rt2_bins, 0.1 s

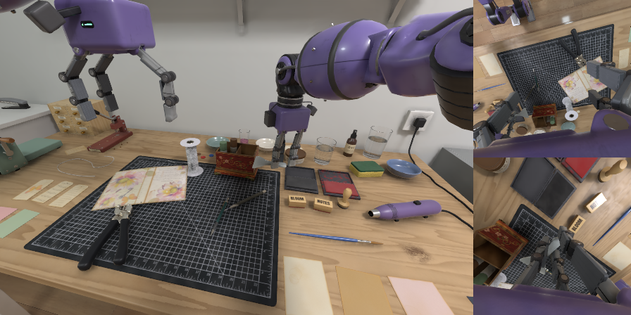R 765 -7 128, 0 0 -100, -91 -42 0, 13. L 534 267 317, 0 0 -100, 0 100 0, 128. Camera 240 19 435, 84 18 -51, 21 -98 0

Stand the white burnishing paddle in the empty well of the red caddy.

0 128 128 132 128 128 131 253 128 128 128 128 128 128 0
